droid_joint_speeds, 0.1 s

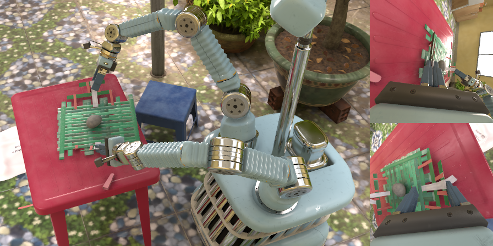R joints 29 18 -13 87 27 51 137, 529 -521 573, 52 22 -83, -19 -91 -36, 71. L joints -11 46 21 93 53 11 150, 603 -170 577, 37 -79 -50, -13 -57 81, 5. Torso joints 166. Camera 800 1007 1832, -29 -66 -69, -93 38 3

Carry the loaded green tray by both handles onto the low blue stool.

[-0.06, -0.06, -0.01, -0.01, -0.06, 0.05, 0.09, 0.25, 0.00, 0.00, 0.00, 0.00, 0.00, 0.00, 0.00, 1.00, 0.000]
